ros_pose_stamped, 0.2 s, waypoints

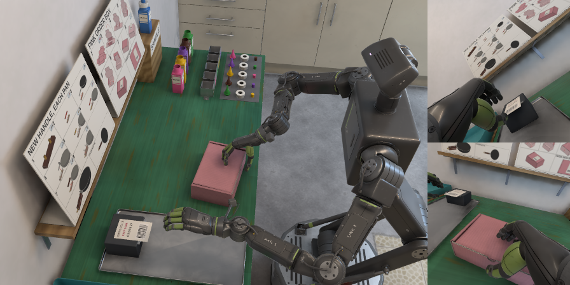R 477 13 902, 18 44 -88, 98 -14 13, 66, tips 15 6 125, 21 85 125, 5 88 125, -12 91 121, -27 89 109. L 661 320 931, 79 -1 -62, -62 2 -79, 30, tips 15 -24 124, 21 -69 125, 4 -69 125, -12 -70 122, -27 -72 109. Base. Camera 452 1118 2160, 7 -69 -72, -99 -12 2
right_pose: {position: {x: 0.4774, y: 0.0129, z: 0.9015}, orientation: {x: -0.723, y: -0.646, z: -0.222, w: 0.106}}
right_gripper: {position: 0.0657}
right_thumb: {thumb_x: 0.0147, thumb_y: 0.0057, thumb_z: 0.1247}
right_index: {index_x: 0.0210, index_y: 0.0847, index_z: 0.1254}
right_middle: {middle_x: 0.0047, middle_y: 0.0882, middle_z: 0.1255}
right_ring: {ring_x: -0.0116, ring_y: 0.0910, ring_z: 0.1213}
right_little: {little_x: -0.0275, little_y: 0.0887, little_z: 0.1094}
left_pose: {position: {x: 0.6614, y: 0.3195, z: 0.9312}, orientation: {x: -0.627, y: 0.644, z: -0.308, w: 0.311}}
left_gripper: {position: 0.0296}
left_thumb: {thumb_x: 0.0151, thumb_y: -0.0244, thumb_z: 0.1241}
left_index: {index_x: 0.0211, index_y: -0.0691, index_z: 0.1253}
left_middle: {middle_x: 0.0042, middle_y: -0.0689, middle_z: 0.1251}
left_ring: {ring_x: -0.0123, ring_y: -0.0695, ring_z: 0.1218}
left_little: {little_x: -0.0275, little_y: -0.0719, little_z: 0.1090}
base: {forward: 0.0000, left: 0.0000, turn_left: 0.000}

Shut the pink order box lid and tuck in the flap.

right_pose: {position: {x: 0.4855, y: 0.0114, z: 0.9446}, orientation: {x: -0.722, y: -0.646, z: -0.223, w: 0.107}}
right_gripper: {position: 0.0675}
right_thumb: {thumb_x: 0.0148, thumb_y: 0.0058, thumb_z: 0.1247}
right_index: {index_x: 0.0210, index_y: 0.0887, index_z: 0.1254}
right_middle: {middle_x: 0.0049, middle_y: 0.0877, middle_z: 0.1255}
right_ring: {ring_x: -0.0123, ring_y: 0.0879, ring_z: 0.1212}
right_little: {little_x: -0.0275, little_y: 0.0907, little_z: 0.1084}
left_pose: {position: {x: 0.6617, y: 0.3196, z: 0.9311}, orientation: {x: -0.627, y: 0.644, z: -0.308, w: 0.311}}
left_gripper: {position: 0.0294}
left_thumb: {thumb_x: 0.0153, thumb_y: -0.0243, thumb_z: 0.1241}
left_index: {index_x: 0.0211, index_y: -0.0692, index_z: 0.1252}
left_middle: {middle_x: 0.0042, middle_y: -0.0685, middle_z: 0.1247}
left_ring: {ring_x: -0.0124, ring_y: -0.0694, ring_z: 0.1218}
left_little: {little_x: -0.0275, little_y: -0.0723, little_z: 0.1092}
base: {forward: 0.0000, left: 0.0001, turn_left: 0.000}
